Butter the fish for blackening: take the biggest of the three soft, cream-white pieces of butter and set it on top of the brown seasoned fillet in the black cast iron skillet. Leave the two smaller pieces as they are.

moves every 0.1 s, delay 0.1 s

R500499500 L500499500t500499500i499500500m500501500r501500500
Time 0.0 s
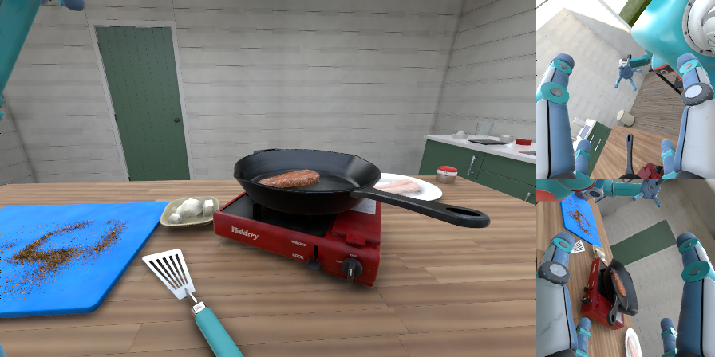C520 R556493247428506569564468570126t500427623i572500623m500572623r428500623e599531151 L457461307573507432431509428126t500573623i573500623m500427623r427500623e394518314

L503503505497496502500t500491500i491500500m500509500r509500500
L509508515493491504500t500488500i488500500m500512500r512500500
R499499499 L512512521491487506500t500489500i489500500m500511500r511500500
L511514524490486506500t500493500i498500500m500502500r502500500
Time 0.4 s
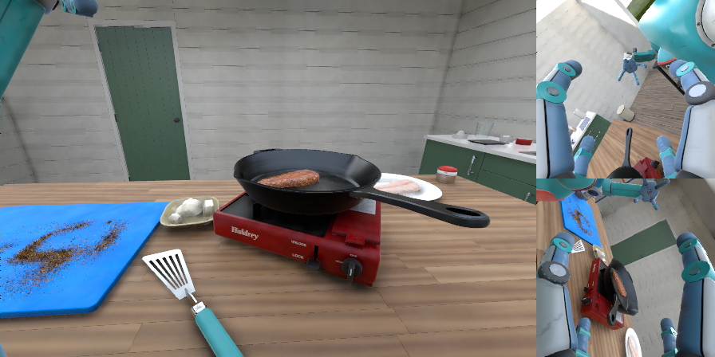C520 R556493247428506569564468570126t500427623i572500623m500572623r428500623e599531151 L462465314581505442442497419107t500560623i561500623m500439623r439500623e392519311

L510515524490485506500t500494502i486500502m500514502r514500502
L510515525490485506500t500503500i497500500m500503500r503500500e488500487
L508516525490486506500t500501499i498500499m500502499r502500499
L506517526490486506500t500500499
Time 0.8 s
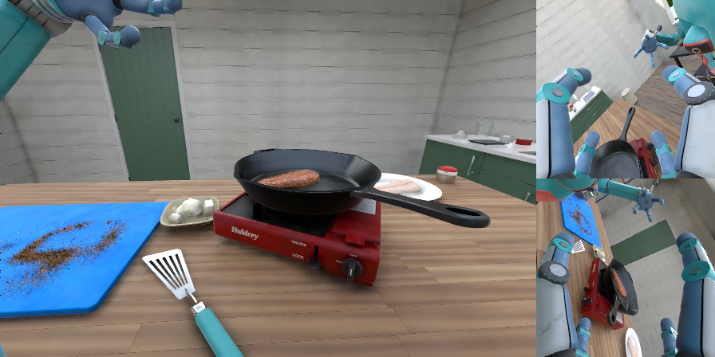C520 R556493247428506569564468570126t500427623i572500623m500572623r428500623e599531151 L466472326591505459461479410102t500559624i556500624m500444624r444500624e388520306

L505518527489485506500t500494500i491500500m500509500r509500500
L504519527490485506500t500479500i470500497m500530497r530500497
L503521527490486506500t500499500i502500500m500498500r498500500
L502521527490486506500
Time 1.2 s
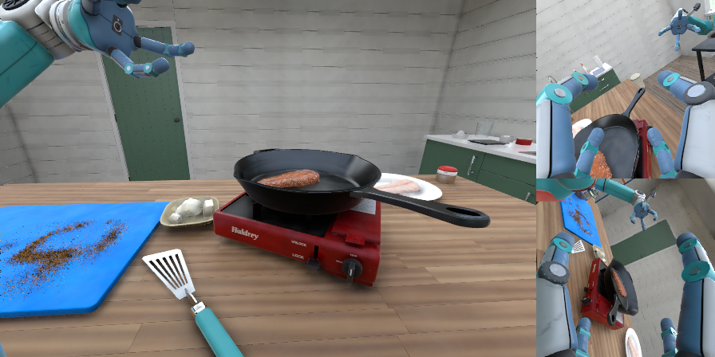C520 R556493247428506569564468570126t500427623i572500623m500572623r428500623e599531151 L468480336597509476481464409073t500546624i540500623m500460623r460500623e384520302

L500522528490485506500t500510499
L498523528490485506500
L496525527491485506500
L495526527491485506500e490493492
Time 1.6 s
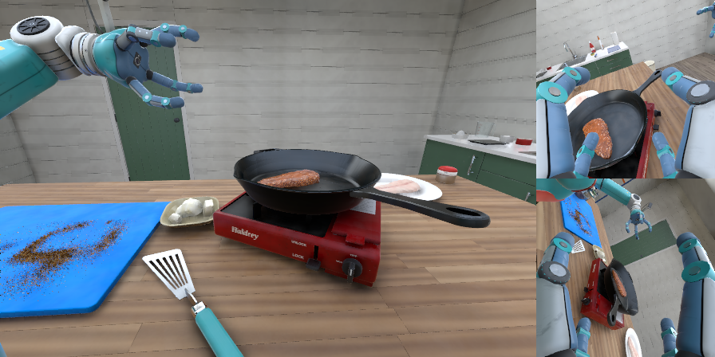C520 R556493247428506569564468570126t500427623i572500623m500572623r428500623e599531151 L467493351599516499508448415099t500556623i556500624m500444624r444500624e381519298

L494527527491485506500
L493527527491485506500
L492529527491485506500
L491530527491485507500
